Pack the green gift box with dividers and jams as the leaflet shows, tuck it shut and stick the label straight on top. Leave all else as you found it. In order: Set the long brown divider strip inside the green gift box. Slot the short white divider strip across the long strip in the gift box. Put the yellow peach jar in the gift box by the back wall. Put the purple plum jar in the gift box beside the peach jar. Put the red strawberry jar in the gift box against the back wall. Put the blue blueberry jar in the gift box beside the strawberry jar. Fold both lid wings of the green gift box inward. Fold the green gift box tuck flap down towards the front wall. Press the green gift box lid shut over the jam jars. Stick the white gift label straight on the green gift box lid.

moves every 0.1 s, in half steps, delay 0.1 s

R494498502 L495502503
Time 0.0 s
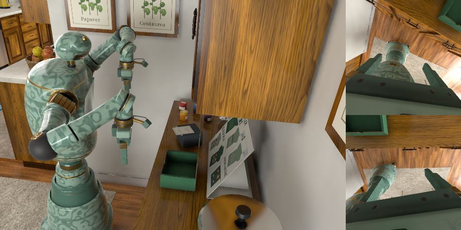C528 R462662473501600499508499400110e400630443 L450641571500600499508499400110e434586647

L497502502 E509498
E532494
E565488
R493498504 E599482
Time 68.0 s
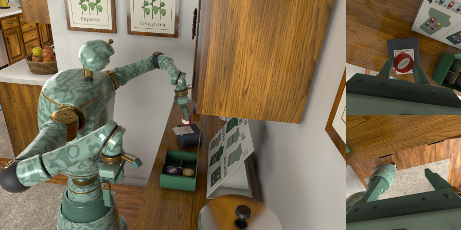C528 R460667427500600499485499401110e390638410 L525677579526597500498500400048e478620647

L497508393500506500500
L499508394500506498500
L499508394498506498500
L499508394
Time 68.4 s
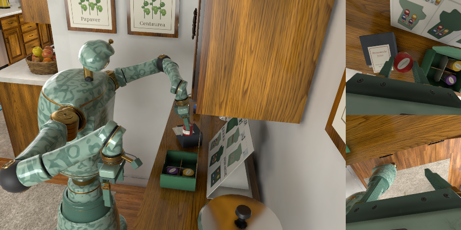C528 R460667427500600499485499401110e390638410 L526679556525597500494501400048e486618627

L499508394498504498500
L497508393498506498500
L497508395498506498500
L498506408498506498500
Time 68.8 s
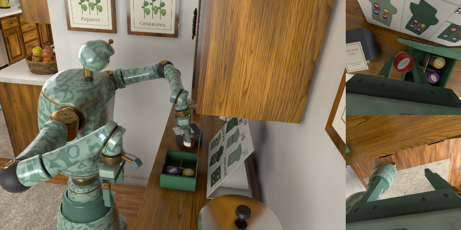C528 R460667427500600499485499401110e390638410 L526681533525597499491501400048e489620605

L499506426
L496504458
L496500489498502500500
hold
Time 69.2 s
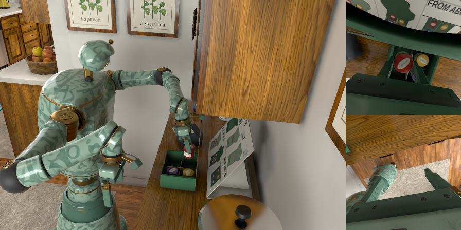C528 R460667427500600499485499401110e390638410 L526682517526597498489501401048e487623589

hold
L498498502
hold
L498514502
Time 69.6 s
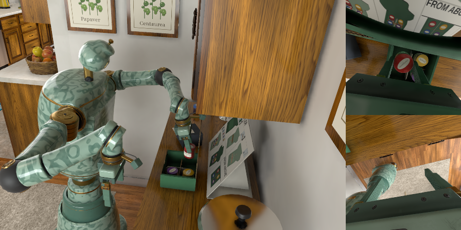C528 R460667427500600499485499401110e390638410 L526682517526597497488500401048e488623589

L499542504
L499568504
L502580502
L500576502
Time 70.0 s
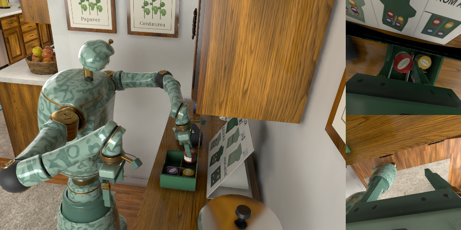C528 R460667427500600499485499401110e390637410 L527691517525597497488500401048e489628589

L495556503
L495534503
hold
L494504501500500500510
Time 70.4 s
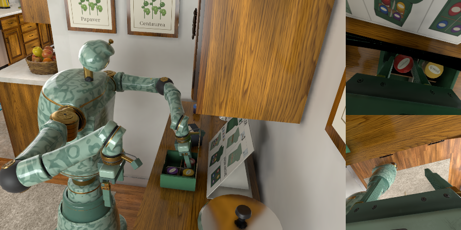C528 R460667427500600499485499401110e390638410 L527703517526597497488500401048e489635588

L494504501500500500508
hold
hold
hold
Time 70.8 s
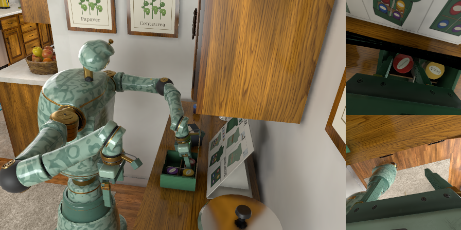C528 R460667427500600499485499401110e390638410 L527704517526597497488500401056e489636588

hold
hold
hold
L497498504
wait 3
L494470501
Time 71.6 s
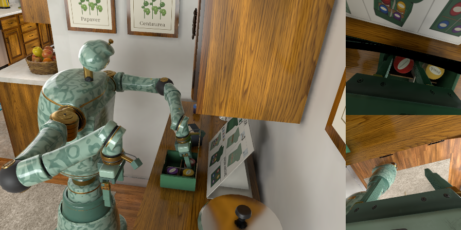C528 R460667427500600499485499401110e390638410 L527704517526597497488500401056e489636589

L493440505
L494420519
L494422538500498500500
L494450568500496500500e506478550
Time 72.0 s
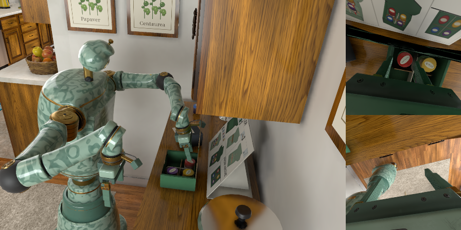C528 R460667427500600499485499401110e390638410 L527691520526596497488500401056e489629591

L497482597500494500500e509492575
L498498610500494500500
L498502612500494500500
L496502611502494502500
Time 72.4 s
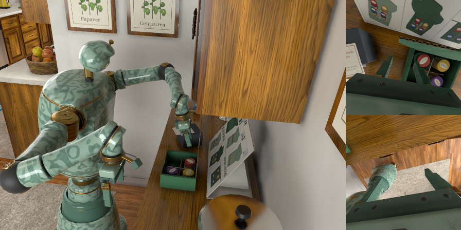C528 R460667427500600499485499401110e390638410 L527686540527596497492499400056e490623609

L496504611502494502500
L496504611
L496504611502494500500
L498502612502494500500
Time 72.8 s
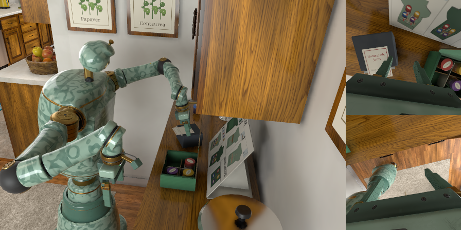C528 R460667427500600499485499401110e390638410 L527687563527596498495499400056e486623631

L498502612502494502500
L500504612502494502500
L502504613502494500503
L505504613502494500500
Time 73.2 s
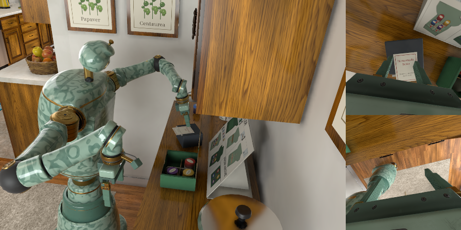C528 R460667427500600499485499401110e390638410 L528687586526596499499499400056e478626650

L508502610500494500500
L511502608500494500500
L513502609502494500505
L515502607502494500500
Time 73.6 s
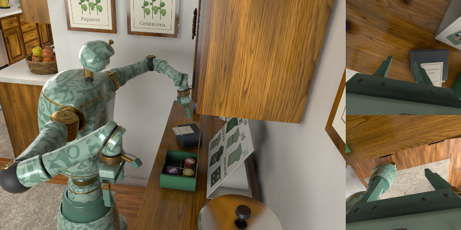C528 R460667427500600499485499401110e390638410 L531687610527596500503499400064e466630665

L517502606500494500503
L517502608500494500500
L517502608502494500503
L517500608502494500500
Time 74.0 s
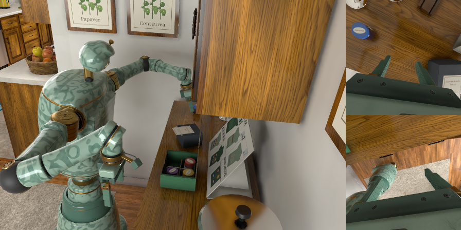C528 R460667427500600499485499401110e390638410 L535687633526596501507499400070e456634673

L517500608500494500503
L517500608500494500500e518500489
L516502603e526498485
L514500593502496498500
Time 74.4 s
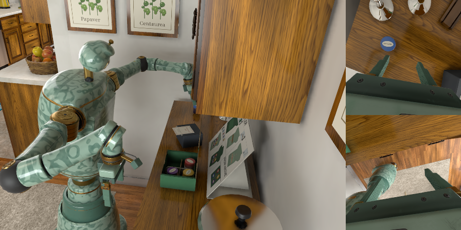C528 R460666427500600499485499401110e390638410 L540687656525597502511499401073e451636677

L511500576502494498500
L506500542
L500500512500498498503
hold
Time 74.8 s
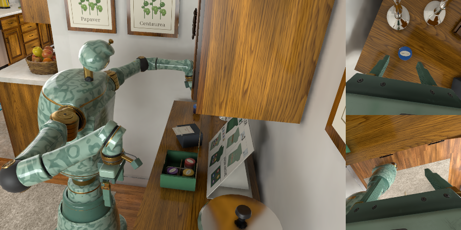C528 R460667427500600499485499401110e390638410 L542688669526597503514500401073e451637677

hold
L496500499
hold
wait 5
L495500497
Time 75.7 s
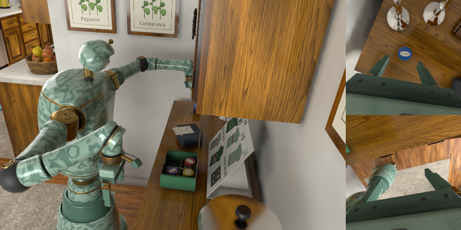C528 R460667427500600499485499401110e390638410 L542687669526596504514500401076e450637677

hold
hold
hold
L502520498500502502496
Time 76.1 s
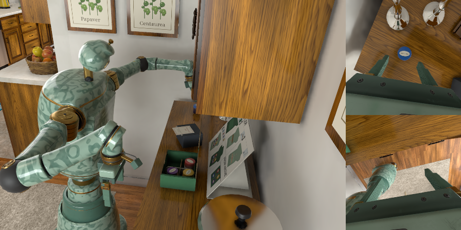C528 R460667427500600499485499401110e390638410 L542687669526596504514500401076e450637677

L509540496500502502494
L511554494
L511558496
L506554499
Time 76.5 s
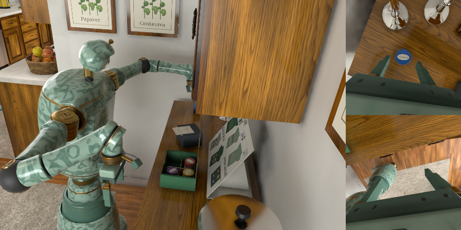C528 R460667427500600499485499401110e390638410 L545696668525597503513500401070e453638675

L502542500
L500524500
hold
hold
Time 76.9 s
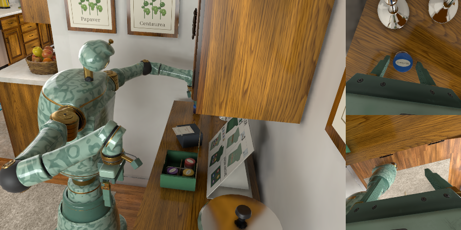C528 R460667427500600499485499401110e390638410 L547704668525597503513500401070e456641674

L494498501500500500465
L494500501
hold
hold
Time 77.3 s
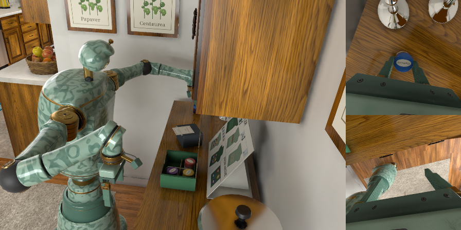C528 R460667427500600499485499401110e390638410 L546704668525597503513500401048e456641674

L494500499500500500490
L494500499500500500490
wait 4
R522506513506486493493 L496470499
R548510526511470486485 L495438497
R560512535514462482500 L493414486e531470478
R564510536514460480491 L490408469
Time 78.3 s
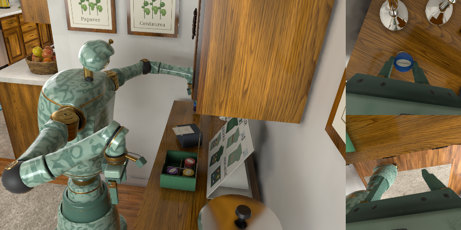C528 R465667430504600503495503400095e393638410 L546697668525597503513500401048e455639674

R566510538517458479500 L481422441500502500500
R568510538517458477492 L475450413500504500500
R567510540515458477500 L472472398500506500500
R565510540515458478492 L471484394500506502500
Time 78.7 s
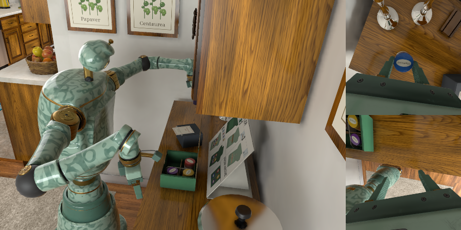C528 R480669437514597517527513404078e402642410 L544682656526597503512500401048e454634675

R565510540517458479500 L469490392500506502500
R563510539517460479492 L471490390500506500500
R563508539515460478500 L469488390500506500500e556478456
R563508539515458478491 L469488392498506500500e557474450
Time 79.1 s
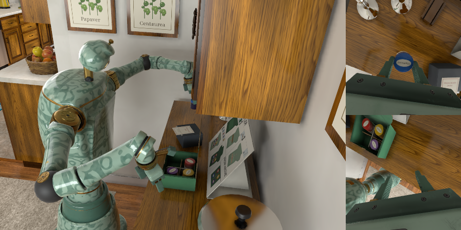C528 R495671446520592533557517419062e414648412 L538679633526597503508501400048e458632672

R563508539517458479500 L469490392498506502500
R563508539517460477492 L469490392500506502500
R561508539515460477500 L469492392500506500500
R561508539515458478492 L469494392
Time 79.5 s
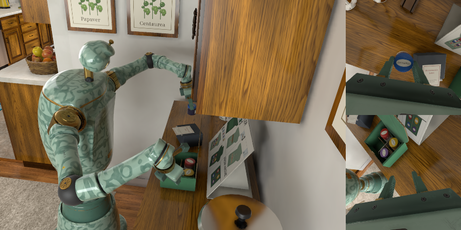C528 R509673454520584550581515443045e428656418 L532677610525597502504501400048e465626665

R561506539515460478500 L471496394498506500500
R559508541515460478493 L471500392498506500500
R554506537515462478500 L469504392500506500500
R546506534512466482500 L469506394500506500500
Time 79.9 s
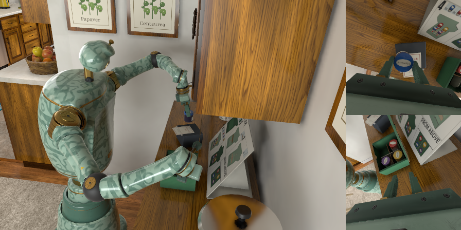C528 R523675462514576564596507472030e444660429 L527676587526597500500500400048e475621653

R524504521506480489500 L471508394498506500500
R504500511 L471510394498506500500
L469510394498506500500
L469508392498506498500
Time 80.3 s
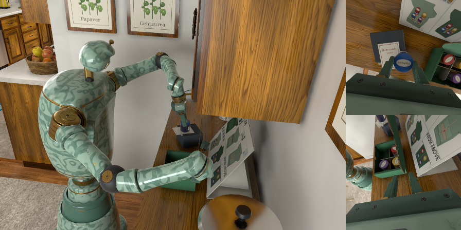C528 R530676466508571570599501488030e453659437 L521678564525597500496501400048e483617635

R494500501 L471510392500506498500
L471510394500506500500
L469510392498506500500
L471508394
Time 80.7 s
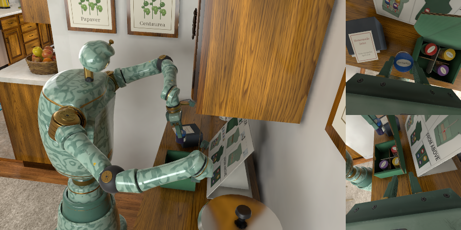C528 R530676466508571570599500488030e452659437 L515681541525597499492502400048e487615614

L474508405498504498500
L479506424498506500500
L486502458498504500500
L495500487
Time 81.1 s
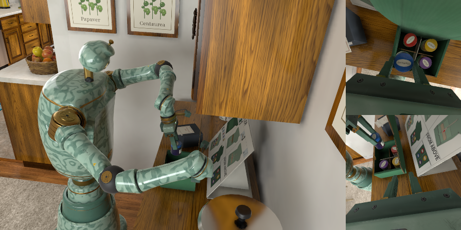C528 R530676466508571570599500488030e452659437 L510683521525597498488501401048e487616594

hold
hold
hold
hold
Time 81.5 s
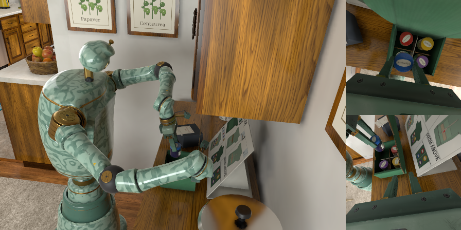C528 R530676466508571570599500488030e452659437 L510683519525597498488501401048e487616593

R492500500 L497498504
hold
R492500500
hold
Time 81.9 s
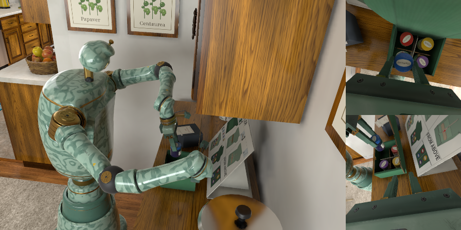C528 R529676466508571570599500488030e452659436 L510682519525597498488501401048e487616593

hold
hold
L494528501
L494558501
L494578499
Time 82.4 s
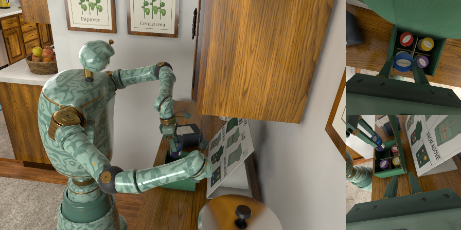C528 R529676466508571570599500488030e452659436 L510684519526597498488501401048e487617593

L494580499498502500500
L494566501
L494546501
L494524501
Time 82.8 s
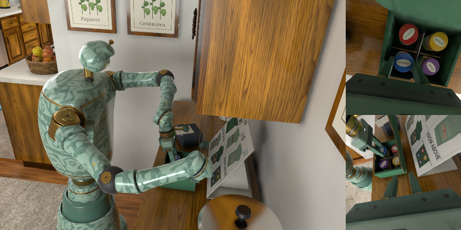C528 R529676466508571570599500488030e452659436 L509701519525597497487500401048e489627592

L496508501500500500510
L496506501500500500508
hold
hold
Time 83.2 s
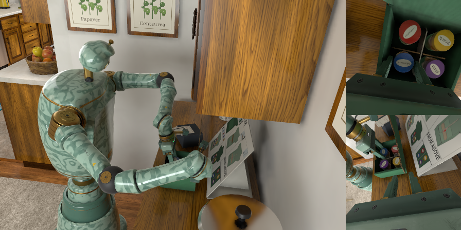C528 R529676466508571570599500488030e452659436 L509704519526597497487500401056e489629591

hold
hold
hold
L496470501
L498438502
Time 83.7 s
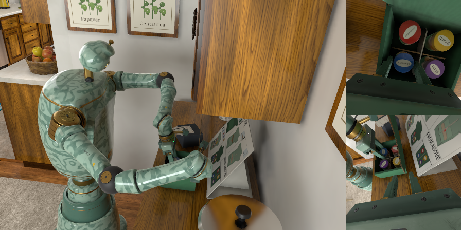C528 R529676466508571570599500488030e452659436 L509703519526597497487500401056e489629591

L502418509496508499500
L510414520493518496500
R495500503500500498500 L525438540489530494500
L534466552486542491500
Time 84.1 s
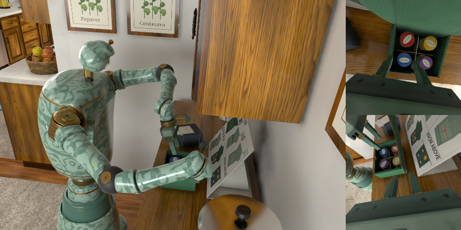C528 R529676466508571570599500488030e452659436 L512686522527596490478496403056e489621598

L539484559484546489500
L537486559482546488500
L535486556482548488500
L534486552482548488500
